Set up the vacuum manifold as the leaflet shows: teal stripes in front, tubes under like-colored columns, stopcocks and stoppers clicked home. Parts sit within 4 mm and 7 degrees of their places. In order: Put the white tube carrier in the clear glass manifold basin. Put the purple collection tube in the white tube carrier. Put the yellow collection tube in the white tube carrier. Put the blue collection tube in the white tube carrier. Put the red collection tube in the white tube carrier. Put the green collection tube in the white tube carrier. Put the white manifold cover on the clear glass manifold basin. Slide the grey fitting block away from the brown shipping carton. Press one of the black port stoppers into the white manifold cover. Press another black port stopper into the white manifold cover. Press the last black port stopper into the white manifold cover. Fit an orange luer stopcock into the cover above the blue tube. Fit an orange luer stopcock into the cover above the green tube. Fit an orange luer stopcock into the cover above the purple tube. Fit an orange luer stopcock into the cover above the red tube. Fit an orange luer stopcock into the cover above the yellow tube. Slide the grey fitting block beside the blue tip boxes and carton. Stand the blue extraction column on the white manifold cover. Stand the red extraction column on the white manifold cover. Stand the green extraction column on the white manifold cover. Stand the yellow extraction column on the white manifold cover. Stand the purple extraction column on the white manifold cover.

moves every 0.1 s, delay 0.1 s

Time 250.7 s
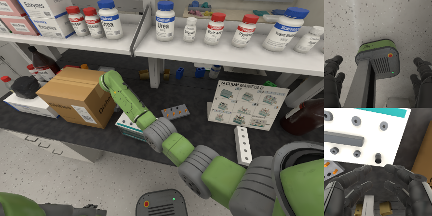C551 R449646371504597526401500516023t518481647i518519647m482519646r482481646e499601301 L390748233529596497512500599126t518574647i518426647m482426647r482574647e438647236 E492551

hold
R517499505500501500500t500499500i500501500m500501500r500499500
R533499511
R547505518
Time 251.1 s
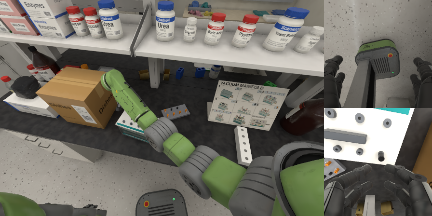C551 R455646374505597526401500517024t518480647i518520647m482520647r482480646e503603301 L390748233529596497512500599126t518574647i518426647m482426647r482574647e438647236 E492551

R555512522500501501500
R559519524
R559521524500501500500
R557524524500502499500
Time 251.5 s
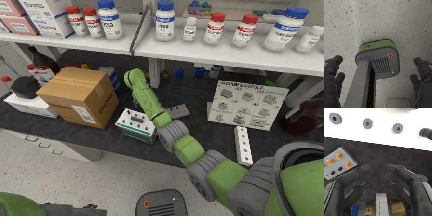C551 R480654385504597525402499518025t518480647i518520647m482520647r482480646e514610303 L390748233529596497512500599126t518574647i518426647m482426647r482574647e437647236 E492551

R556525523
R556526523
R556528523501501500500
R554531522
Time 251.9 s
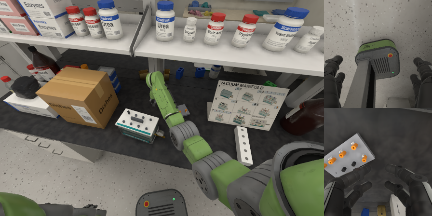C551 R503666395505597525402500520025t518480647i518520647m482520647r482480646e525615306 L390748233529596497512500599126t518574647i518426647m482426647r482574647e437647236 E492551

R551532520500501500500
R542530516500501500500
R532526511501501500500
R517515505
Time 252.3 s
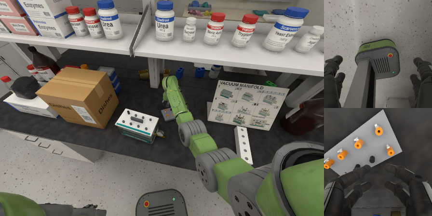C551 R518677400505597525402500521025t518480647i518520647m482520647r482480646e533617310 L390748232529596497512500599126t518574647i518426647m482426647r482574647e437647236 E492551

R506505501
hold
hold
hold
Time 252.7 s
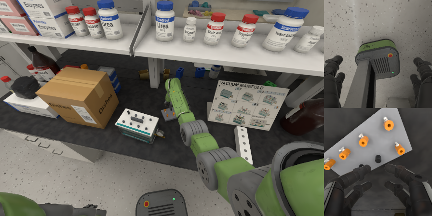C551 R519679401505597525402500521025t518480647i518520647m482520647r482480646e534617310 L390748233529596497512500599126t518574647i518426647m482426647r482574647e437647236 E492551

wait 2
R500500499
hold
R500499499
hold
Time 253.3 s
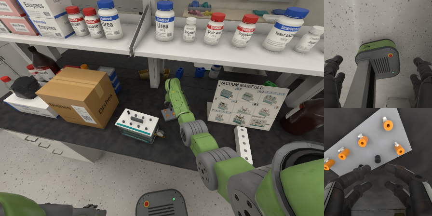C551 R519679401505597525402500521025t518480647i518520647m482520647r482480646e533617310 L390748232529596497512500599126t518574647i518426647m482426647r482574647e437647236 E492551

hold
R501507499
R501514499
R501516499
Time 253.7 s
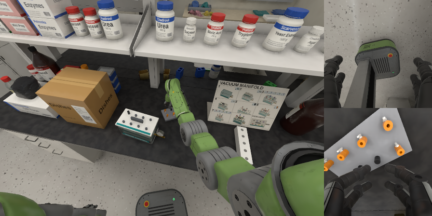C551 R519682401505597525402500521025t518480647i518520647m482520647r482480646e533617310 L390748233529596497512500599126t518574647i518426647m482426647r482574647e437647236 E492551

R501513499t500504500i500497500m500497500r500503500
R501509499t500506500i500495500m500495500r500505500
R501506499i500495500
Rt500506500i500494500m500495500r500505500
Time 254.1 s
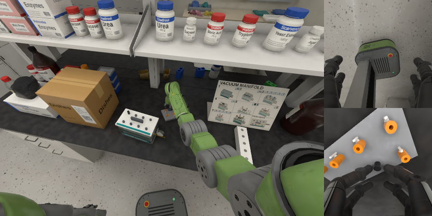C551 R519686401505597525402500521016t518485647i518517647m482516647r482484647e533618310 L390748232529596497512500599126t518574647i518426647m482426647r482574647e437647236 E492551

Rt500506500i500494500m500495500r500505500
Rt500506500i500494500m500495500r500505500
R501500498t501500499i500499499m500495500r500505500
Rm500495500r500505500
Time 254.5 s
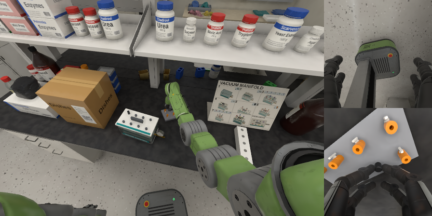C551 R519686401505597525402500521011t518487647i518514647m482510647r482490647e533618310 L390748233529596497512500599126t518574647i518426647m482426647r482574647e437647236 E492551

R501500499m500495500r500505500
Rm500495500r500505500
Rt500504498i500495498m500496498r500504498
Rt500509497i500488496m500491495r500509495
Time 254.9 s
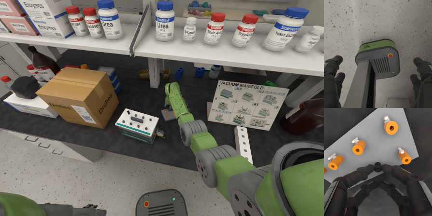C551 R519687401505597525402500521011t519487646i518514647m482507647r482493647e533618310 L390748232529596497512500599126t518574647i518426647m482426647r482574647e437647236 E492551

Rt500512495i500483493m500485492r500514492
R501496499i500483493r500514492
R501493499t500511495m500486493r500514493
R501488499
